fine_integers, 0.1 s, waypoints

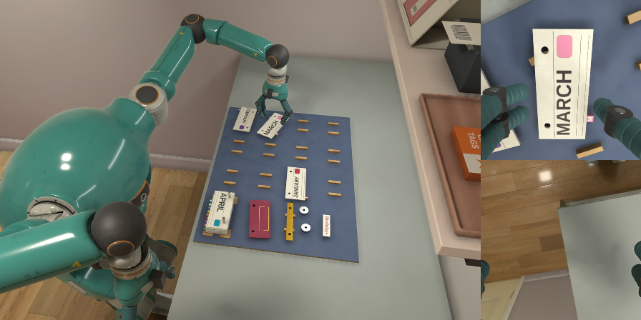R 371 -345 1073, 0 0 -100, 0 100 0, 126, tips 0 -75 146, 12 74 147, -12 74 147. L 423 477 873, 0 0 -100, 95 -32 0, 58, tips 0 38 146, 12 -37 147, -12 -37 147. Base. Camera 615 -611 1754, -19 68 -70, 96 27 0
37111,-34540,107265,3,31412,6,12610,0,-7488,14559,1151,7362,14675,-1151,7362,14675,42280,47742,87250,25516,18293,-49,5790,0,3831,14564,1152,-3671,14683,-1151,-3667,14682,0,0,0

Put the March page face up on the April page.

37104,-34557,107263,10,31413,-1,12610,0,-7487,14560,1151,7360,14675,-1152,7361,14675,42281,47742,86350,25111,18844,-48,5776,0,3842,14560,1151,-3657,14675,-1151,-3653,14673,-32,63,-4
